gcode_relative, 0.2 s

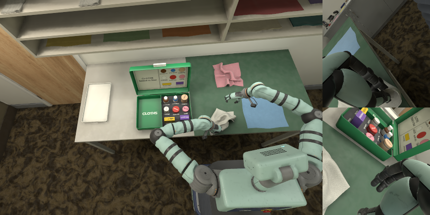R 567 -47 143, 0 0 -100, 30 95 0, 40, tips 12 13 104, 18 65 105, 3 65 105. L 387 72 58, 0 0 -100, 0 100 0, 0, tips 13 -26 104, 17 -37 104, 3 -37 105. Base. Camera 94 363 1209, 40 5 -92, -3 -100 -7

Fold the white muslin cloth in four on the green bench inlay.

T1 G91 G1 X-1.6 Y4.6 Z-7.5 A0.4 B-0.3 C-2.0 S39.6
